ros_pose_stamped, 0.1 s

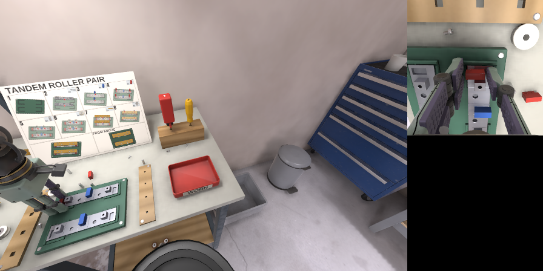R 555 319 41, 0 0 -100, 100 1 0, 32. Base. Head -18 43. Camera 235 -26 486, 70 -23 -68, -31 -95 0
pose: {position: {x: 0.5545, y: 0.3187, z: 0.0412}, orientation: {x: -0.703, y: -0.712, z: 0.000, w: 0.002}}
gripper: {position: 0.0323}
base: {forward: 0.0000, left: 0.0000, turn_left: 0.000}
head: {pan: -0.313, tilt: 0.742}

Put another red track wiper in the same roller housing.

pose: {position: {x: 0.5545, y: 0.3187, z: 0.0546}, orientation: {x: -0.703, y: -0.711, z: 0.000, w: 0.002}}
gripper: {position: 0.0405}
